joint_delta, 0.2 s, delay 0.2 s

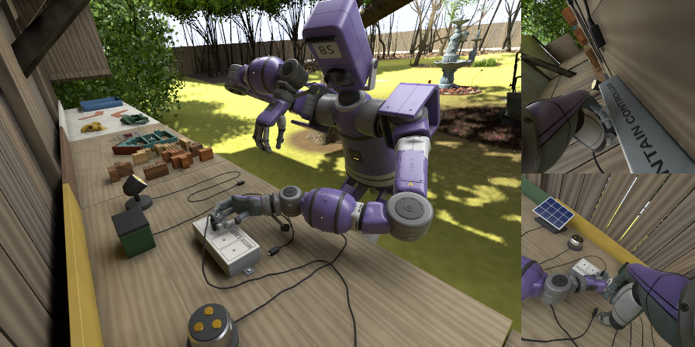R joints 150 35 -83 130 85 -97 95, 418 -44 240, 0 0 -100, 100 0 0, 23, tips 15 27 124, 21 66 125, 4 66 125, -12 67 122. L joints 91 31 -80 102 -19 -31 -3, 644 -34 71, 99 0 -14, 0 100 0, 9, tips 15 -36 124, 20 -61 125, 4 -60 125, -12 -55 122. Torso joints 316. Base. Camera 871 519 513, -52 -73 -45, -79 60 -7

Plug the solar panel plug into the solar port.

R500500500499500500499500t500500500i500499501r500500500 L494500500497497503502491t506471486i500519493m501509496r500500500 B500500500
